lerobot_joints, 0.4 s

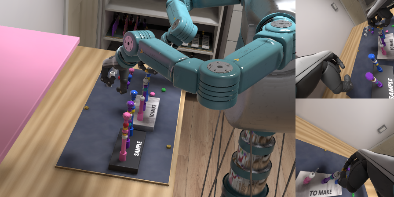R joints 80 12 -95 113 42 -114 126, 419 -38 180, 3 -2 -100, 86 -50 4, 4, tips 18 33 106, 19 59 108, 7 45 65. L joints 86 63 -84 111 78 -52 11, 492 226 237, 0 0 -100, -76 65 0, 14, tips 18 -27 107, 17 -68 108, 6 -44 74. Torso joints 347. Base. Camera 305 1497 939, 6 -87 -49, -99 -12 10
{"right_j1.pos": 80.2, "right_j2.pos": 11.7, "right_j3.pos": -94.6, "right_j4.pos": 112.8, "right_j5.pos": 42.1, "right_j6.pos": -114.0, "right_j7.pos": 125.6, "right_grip.pos": 4, "right_thumb_x.pos": 17.9, "right_thumb_y.pos": 33.0, "right_thumb_z.pos": 106.0, "right_index_x.pos": 18.6, "right_index_y.pos": 58.6, "right_index_z.pos": 107.9, "right_middle_x.pos": 6.7, "right_middle_y.pos": 45.0, "right_middle_z.pos": 64.8, "left_j1.pos": 85.7, "left_j2.pos": 62.7, "left_j3.pos": -84.5, "left_j4.pos": 111.4, "left_j5.pos": 78.3, "left_j6.pos": -51.9, "left_j7.pos": 10.6, "left_grip.pos": 15, "left_thumb_x.pos": 17.7, "left_thumb_y.pos": -26.5, "left_thumb_z.pos": 106.7, "left_index_x.pos": 17.4, "left_index_y.pos": -67.7, "left_index_z.pos": 107.8, "left_middle_x.pos": 6.1, "left_middle_y.pos": -43.8, "left_middle_z.pos": 74.2, "t1.pos": 347.0, "forward.pos": 0.0, "left.pos": 0.0, "turn_left.pos": 0.0}

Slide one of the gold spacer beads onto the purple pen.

{"right_j1.pos": 81.9, "right_j2.pos": 11.1, "right_j3.pos": -99.2, "right_j4.pos": 111.4, "right_j5.pos": 43.1, "right_j6.pos": -110.1, "right_j7.pos": 128.5, "right_grip.pos": 0, "right_thumb_x.pos": 17.5, "right_thumb_y.pos": 34.3, "right_thumb_z.pos": 104.9, "right_index_x.pos": 19.3, "right_index_y.pos": 54.5, "right_index_z.pos": 105.8, "right_middle_x.pos": 6.7, "right_middle_y.pos": 45.0, "right_middle_z.pos": 64.7, "left_j1.pos": 85.8, "left_j2.pos": 62.8, "left_j3.pos": -84.4, "left_j4.pos": 111.5, "left_j5.pos": 78.4, "left_j6.pos": -52.0, "left_j7.pos": 10.7, "left_grip.pos": 15, "left_thumb_x.pos": 17.7, "left_thumb_y.pos": -26.6, "left_thumb_z.pos": 106.7, "left_index_x.pos": 17.4, "left_index_y.pos": -67.6, "left_index_z.pos": 107.8, "left_middle_x.pos": 6.1, "left_middle_y.pos": -43.5, "left_middle_z.pos": 73.6, "t1.pos": 346.1, "forward.pos": 0.0, "left.pos": 0.1, "turn_left.pos": 0.0}
